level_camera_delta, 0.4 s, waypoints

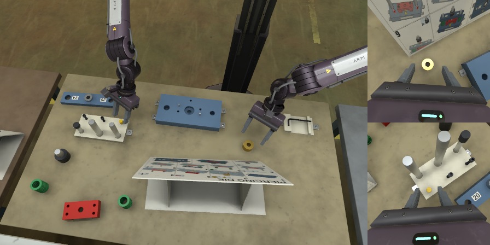R -252 840 467, -29 88 -37, -79 0 62, 46. L 255 827 380, -30 87 -39, -79 0 61, 70. Base. Camera 902, 0 89 47, 100 1 0

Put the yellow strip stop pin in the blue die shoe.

R496519494500499500500 L500500501500501500500
